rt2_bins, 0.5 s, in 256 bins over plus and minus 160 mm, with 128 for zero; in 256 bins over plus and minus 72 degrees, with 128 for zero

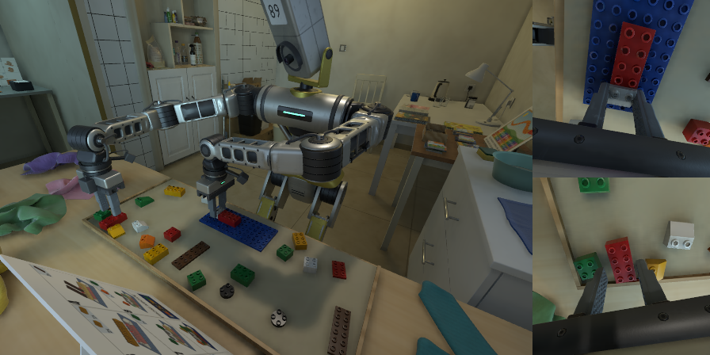R 544 -345 61, 0 0 -100, -12 99 0, 38. L 354 -114 37, 0 0 -100, 100 -1 0, 30. Base. Camera 802 303 493, -76 -43 -49, -51 86 5

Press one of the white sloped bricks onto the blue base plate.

0 128 128 128 128 128 128 166 128 128 118 128 128 128 252 128 128 128
